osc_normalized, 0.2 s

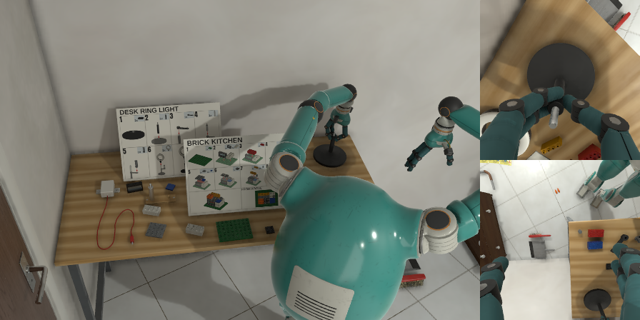R 396 -158 326, 0 -1 -100, -59 81 -1, 126, tips 0 -75 146, 12 74 147, -12 74 147. L 636 236 113, 0 6 -100, -29 -96 -5, 3, tips 0 10 145, 12 -4 145, -12 -15 147. Base. Camera -1008 -128 1416, 67 33 -67, 47 -88 3

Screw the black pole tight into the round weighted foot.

[0.000, 0.000, 0.000, 0.000, 0.000, 0.000, -1.00, 0.000, 0.000, 0.000, 0.000, 0.000, 0.000, 0.000, 0.000, 0.000, -0.015, 0.001, -0.001, -0.012, -0.003, -0.698, 1.00, 0.000, 0.000, 0.000, 0.000, 0.000, 0.000, 0.000, 0.001, -0.008, 0.000, 0.000, 0.000]
